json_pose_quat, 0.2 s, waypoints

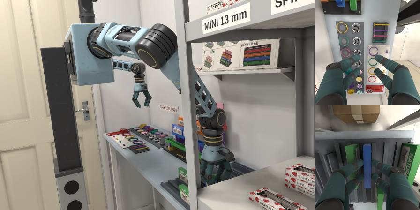R 334 -456 56, 0 0 -100, -100 1 0, 15, tips 19 -16 131, 19 16 131, -19 16 131, -19 -16 131. L 369 293 245, 1 0 -100, -100 -1 -1, 32, tips 19 24 131, 19 -24 132, -19 -25 132, -19 24 131. Base. Camera -145 -1118 451, 39 91 -14, 91 -41 -9
{"right": {"position": [0.334, -0.456, 0.056], "rotation": [0.002, -0.704, 0.711, -0.001], "gripper": 0.015, "thumb": [0.019, -0.016, 0.131], "index": [0.019, 0.016, 0.131], "middle": [-0.019, 0.016, 0.131], "ring": [-0.019, -0.016, 0.131]}, "left": {"position": [0.369, 0.293, 0.245], "rotation": [0.003, -0.709, 0.705, -0.003], "gripper": 0.032, "thumb": [0.019, 0.024, 0.131], "index": [0.019, -0.024, 0.132], "middle": [-0.019, -0.025, 0.132], "ring": [-0.019, 0.024, 0.131]}, "base": [0.000, 0.000, 0.000]}

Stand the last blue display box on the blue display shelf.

{"right": {"position": [0.334, -0.456, 0.051], "rotation": [0.002, -0.704, 0.711, -0.002], "gripper": 0.000, "thumb": [0.019, -0.013, 0.131], "index": [0.019, 0.014, 0.131], "middle": [-0.019, 0.014, 0.131], "ring": [-0.019, -0.011, 0.131]}, "left": {"position": [0.368, 0.293, 0.245], "middle": [-0.019, -0.024, 0.132]}}
